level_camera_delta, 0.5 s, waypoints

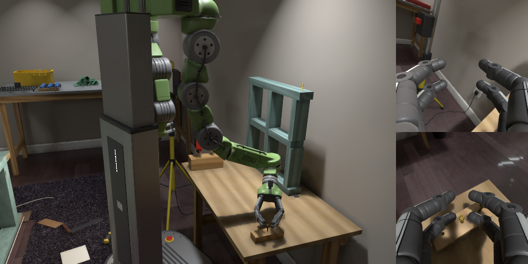R 264 669 966, -17 60 -78, -98 0 21, 18, tips 19 -17 147, 18 17 146, -18 17 146, -18 -17 147. L -172 530 1689, 42 6 90, 86 -33 -38, 46, tips 18 31 147, 18 -31 146, -18 -31 146, -18 31 147. Base. Camera 743, 0 31 95, 100 -1 0

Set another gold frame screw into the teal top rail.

R500509501500500500499i500500500m500500500r500499500 L500500500500500500501i500500500m500500500r500500500 B500500500
